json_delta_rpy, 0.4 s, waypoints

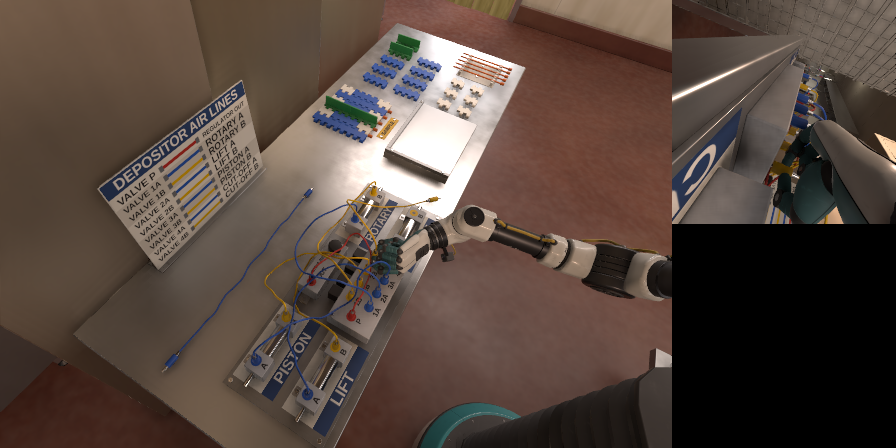R 601 -347 911, 95 -8 -30, 10 99 5, 0, tips 16 36 106, 18 58 108, 6 44 64, -10 41 57, -21 40 52. Base. Camera 629 145 1688, 8 -58 -81, -97 -23 7

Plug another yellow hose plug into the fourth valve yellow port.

{"arm": {"position": {"x": -5.4, "y": 3.8, "z": -13.9}, "rotation": {"roll": 0.0, "pitch": 0.4, "yaw": 0.0}, "thumb": {"thumb_x": 5.7, "thumb_y": 23.6, "thumb_z": -15.7}, "index": {"index_x": 5.0, "index_y": -23.2, "index_z": -18.1}, "middle": {"middle_x": 0.0, "middle_y": 0.2, "middle_z": 0.0}, "ring": {"ring_x": -0.6, "ring_y": 1.5, "ring_z": -1.6}, "little": {"little_x": -0.3, "little_y": 1.7, "little_z": -1.5}}, "base": {"forward": 0.1, "left": -0.1, "turn_left": 0.0}}
